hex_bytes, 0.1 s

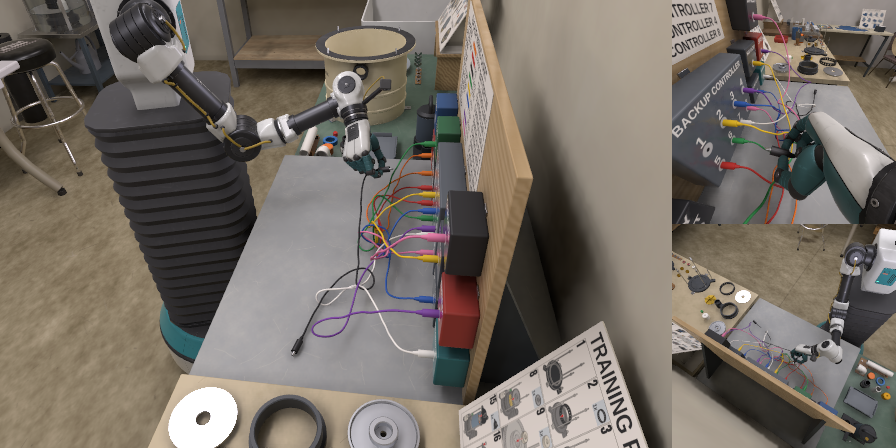R 79 638 944, 51 84 -19, -37 1 -93, 2, tips 17 34 106, 19 57 109, 7 45 63, -10 43 55, -23 42 51. Base. Camera 1583, -3 64 77, 100 5 0

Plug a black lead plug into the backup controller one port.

8C87EA88E87D7F6725FFF8078177F5800800800800800800800800800800800800800800800
